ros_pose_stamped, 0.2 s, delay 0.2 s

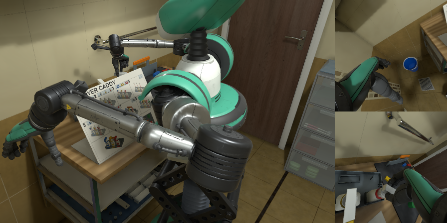R 525 -360 202, -1 0 -100, 30 -95 0, 15, tips 15 29 124, 24 59 125, 6 60 125, -10 42 56, -22 41 51. L 301 438 335, -1 0 -100, -100 0 1, 96, tips 15 12 123, 21 -106 124, 4 -106 125, -12 -107 122, -28 -104 102. Base. Camera -162 834 797, 27 -81 -52, -94 -34 4
right_pose: {position: {x: 0.5251, y: -0.3597, z: 0.2017}, orientation: {x: 0.988, y: 0.152, z: -0.005, w: 0.002}}
right_gripper: {position: 0.0150}
right_thumb: {thumb_x: 0.0148, thumb_y: 0.0292, thumb_z: 0.1241}
right_index: {index_x: 0.0236, index_y: 0.0587, index_z: 0.1254}
right_middle: {middle_x: 0.0059, middle_y: 0.0598, middle_z: 0.1253}
right_ring: {ring_x: -0.0103, ring_y: 0.0422, ring_z: 0.0562}
right_little: {little_x: -0.0218, little_y: 0.0413, little_z: 0.0509}
left_pose: {position: {x: 0.3011, y: 0.4377, z: 0.3352}, orientation: {x: 0.706, y: -0.708, z: -0.003, w: 0.002}}
left_gripper: {position: 0.0960}
left_thumb: {thumb_x: 0.0151, thumb_y: 0.0120, thumb_z: 0.1231}
left_index: {index_x: 0.0211, index_y: -0.1057, index_z: 0.1242}
left_middle: {middle_x: 0.0040, middle_y: -0.1062, middle_z: 0.1253}
left_ring: {ring_x: -0.0125, ring_y: -0.1069, ring_z: 0.1215}
left_little: {little_x: -0.0281, little_y: -0.1044, little_z: 0.1022}
base: {forward: 0.0000, left: 0.0000, turn_left: 0.000}

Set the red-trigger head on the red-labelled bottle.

right_pose: {position: {x: 0.5250, y: -0.3645, z: 0.1822}, orientation: {x: 0.988, y: 0.152, z: -0.016, w: -0.012}}
right_gripper: {position: 0.0000}
right_thumb: {thumb_x: 0.0168, thumb_y: 0.0453, thumb_z: 0.1195}
right_index: {index_x: 0.0226, index_y: 0.0501, index_z: 0.1221}
right_middle: {middle_x: 0.0055, middle_y: 0.0519, middle_z: 0.1220}
right_ring: {ring_x: -0.0105, ring_y: 0.0424, ring_z: 0.0559}
right_little: {little_x: -0.0214, little_y: 0.0413, little_z: 0.0508}
left_pose: {position: {x: 0.3011, y: 0.4376, z: 0.3352}, orientation: {x: 0.706, y: -0.708, z: -0.003, w: 0.002}}
base: {forward: -0.0001, left: 0.0000, turn_left: 0.000}
